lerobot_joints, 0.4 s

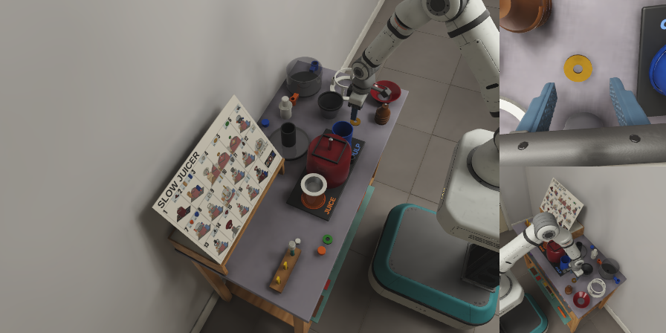R joints 20 44 113 0 23 -18, 514 -168 72, 0 0 -100, 5 100 0, 56. Torso joints 542. Camera 349 774 1177, 33 -43 -84, -89 -45 -12
{"j1.pos": 20.4, "j2.pos": 44.1, "j3.pos": 113.2, "j4.pos": 0.4, "j5.pos": 22.6, "j6.pos": -17.8, "grip.pos": 51, "t1.pos": 541.5}

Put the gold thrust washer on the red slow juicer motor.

{"j1.pos": 21.0, "j2.pos": 49.2, "j3.pos": 111.4, "j4.pos": 0.0, "j5.pos": 19.3, "j6.pos": -19.0, "grip.pos": 51, "t1.pos": 541.6}
